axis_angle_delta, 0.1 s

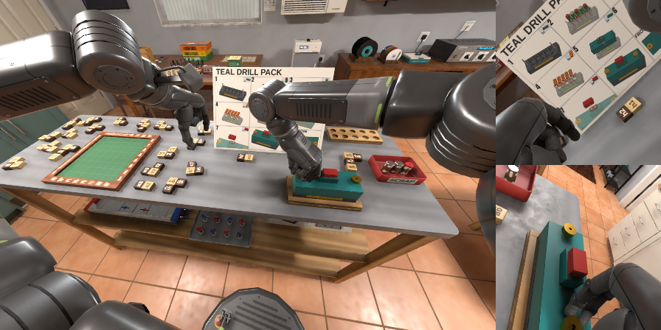R 464 -7 58, 0 0 -100, -25 -97 0, 19, tips 16 29 125, 24 63 127, 6 61 126, -10 42 56, -22 42 51. L 420 263 172, 0 0 -100, -100 0 0, 39, tips 15 -9 124, 15 -84 125, 7 -43 74, -10 -40 66, -22 -39 60. Base. Head 18 40. Camera 132 29 420, 65 24 -73, 31 -95 -3

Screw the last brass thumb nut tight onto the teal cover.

right position: 0.0 0.0 -0.1; rotation: -0.05 0.06 1.00 1.0; gripper: 2.2; thumb: 0.0 -0.1 0.0; index: 0.0 0.2 0.0; middle: 0.0 0.2 0.0; ring: 0.0 0.0 0.0; little: 0.0 0.0 0.0
left position: 0.0 0.0 -0.1; rotation: 0.81 0.58 0.04 0.1; gripper: 3.9; thumb: 0.0 0.0 0.0; index: 0.0 0.1 0.0; middle: 0.0 0.0 0.0; ring: 0.0 0.0 0.0; little: 0.0 0.0 0.0
base: 0.0 0.0 0.0
